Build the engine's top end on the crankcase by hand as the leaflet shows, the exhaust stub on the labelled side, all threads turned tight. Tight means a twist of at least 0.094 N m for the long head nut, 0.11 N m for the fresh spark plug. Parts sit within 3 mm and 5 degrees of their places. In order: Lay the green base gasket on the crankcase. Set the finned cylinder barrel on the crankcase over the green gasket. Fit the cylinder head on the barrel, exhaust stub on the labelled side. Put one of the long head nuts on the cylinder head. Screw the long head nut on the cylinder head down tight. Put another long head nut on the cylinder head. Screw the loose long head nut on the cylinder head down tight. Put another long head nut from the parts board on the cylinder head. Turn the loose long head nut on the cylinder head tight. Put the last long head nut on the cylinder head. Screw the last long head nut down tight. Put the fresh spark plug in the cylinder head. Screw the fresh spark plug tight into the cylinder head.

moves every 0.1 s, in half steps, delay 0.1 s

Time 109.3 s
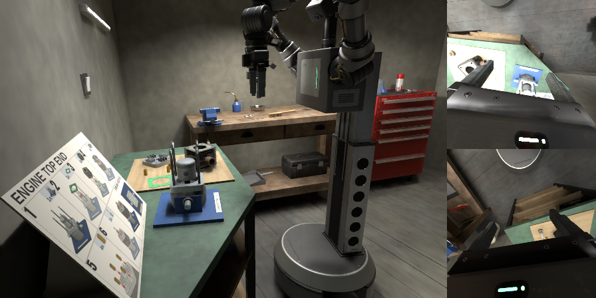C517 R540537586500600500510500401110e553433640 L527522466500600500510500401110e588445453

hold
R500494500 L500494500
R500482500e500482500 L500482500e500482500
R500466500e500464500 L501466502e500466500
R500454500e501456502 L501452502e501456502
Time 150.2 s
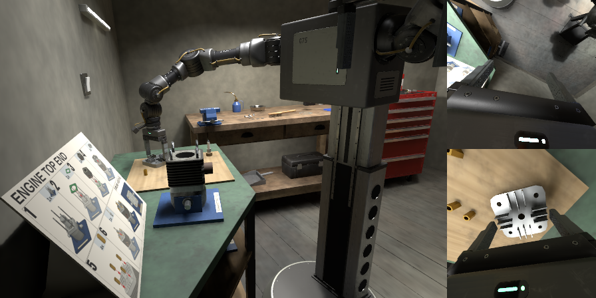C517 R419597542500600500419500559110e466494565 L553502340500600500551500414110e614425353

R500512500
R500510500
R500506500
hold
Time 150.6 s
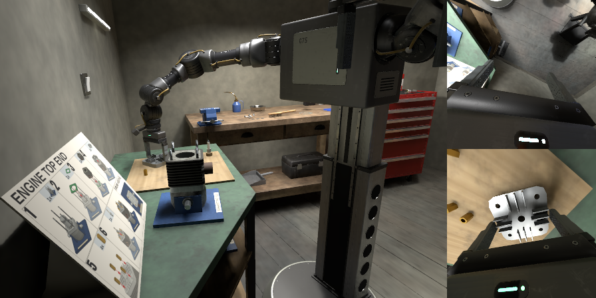C517 R418599542500600500419500559110e466495564 L553502340500600500551500414110e614425353

hold
hold
R500500500500500500480
hold
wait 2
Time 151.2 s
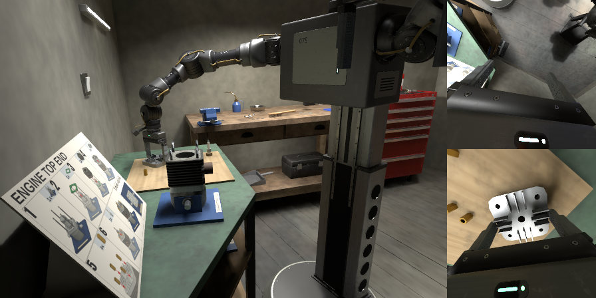C517 R418599542500600500419500559106e466495564 L553502340500600500551500414110e614425353

hold
hold
R501476497
R505454490500498500500
R517434466500492500500
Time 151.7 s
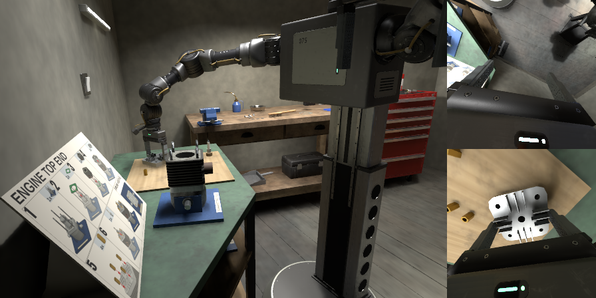C517 R418596541500600500419500559105e466494564 L552502340500600500551500414110e614425353

R530426441500488500500
R537428425500486500500
R539436418500484500500
R540442416500484500500
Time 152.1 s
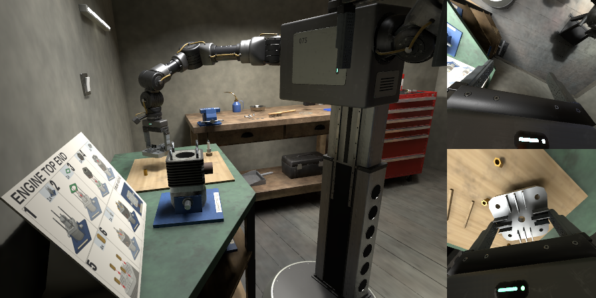C517 R425582529500600500414500551105e466486565 L553502340500600500551500414110e614425353

R539444414499484498500e492462462
R539444414499482498500
R542442415500482500500
R542440415498484501500
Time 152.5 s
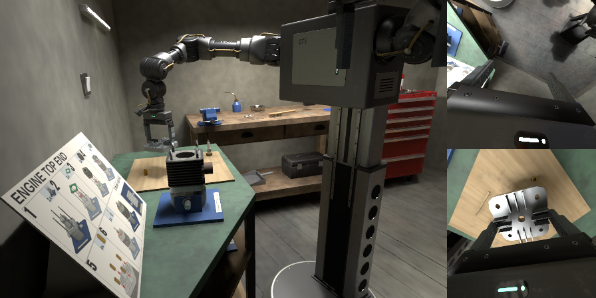C517 R433571511500600500408500540105e464478558 L552502340500600500551500414110e614425353

R541442417500484500500
R541444417500484500500e497454439
R540444416500482500500e502444433
R540442416500482500500e505450436
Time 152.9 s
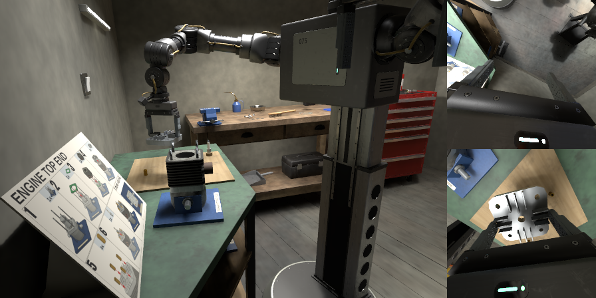C517 R442559493500600500404500529105e463470547 L552502340500600500551500414110e614425353

R542442415500484500500e507460435
R542444415500484500500e512454433
R541448417500484500500e518448426
R541454413500482500500e521456421
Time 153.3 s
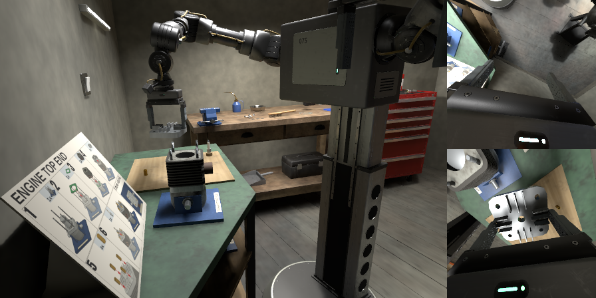C517 R451548474500600500401500516105e465460533 L553502340500600500551500414110e614425353

R544464410500482500500e521472421
R545480407500482500500e521486417
R546492404500482500500e524496413
R546498404500480500500e528502412
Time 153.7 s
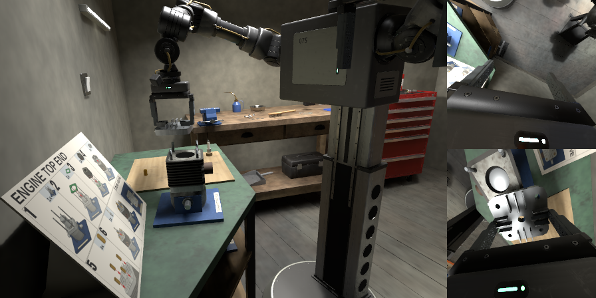C517 R461542455500600501400500503105e470454515 L553502340500600500551500414110e614425353

R543502412498482501500e530502417
R532516438498488501500
R519526467500492500500
R505518490
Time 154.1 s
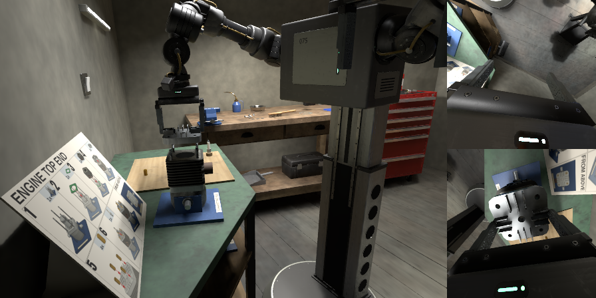C517 R469545438500600500400500491105e475455498 L553503340500600500551500414110e614425353

hold
R499496503
hold
hold
